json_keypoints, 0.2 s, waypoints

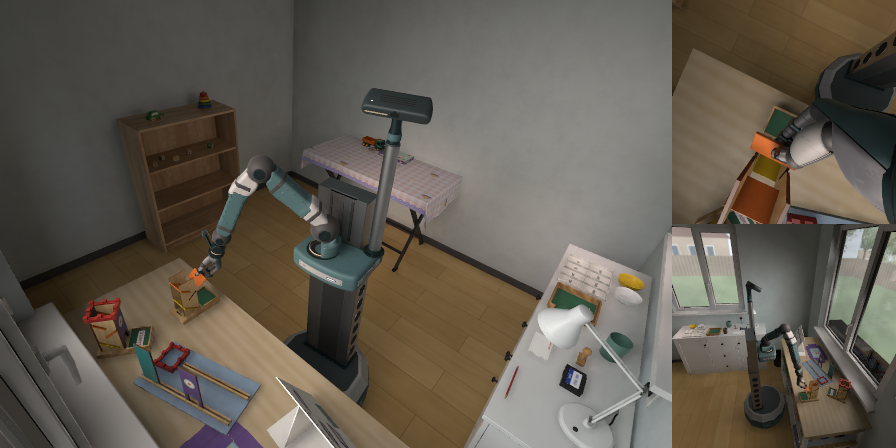R 352 -436 165, 69 -43 -58, -61 10 -79, 0, tips 14 38 124, 20 53 125, 4 54 125. Base. Camera 1070 623 1284, -72 -41 -56, -54 84 8
{"arm": {"points": [269.4, -384.3, 235.5, 358.3, -436.7, 173.3, 346.0, -434.7, 157.4], "thumb": [14.5, 38.1, 123.8], "index": [20.1, 52.5, 125.4], "middle": [4.4, 54.1, 125.1]}, "base": [0.0, 0.0, 0.000]}

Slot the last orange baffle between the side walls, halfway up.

{"arm": {"points": [269.2, -384.7, 234.8, 358.1, -436.1, 171.8, 345.9, -434.2, 156.2], "thumb": [16.9, 53.0, 118.4], "index": [20.2, 41.6, 120.8], "middle": [4.7, 50.0, 122.9]}}
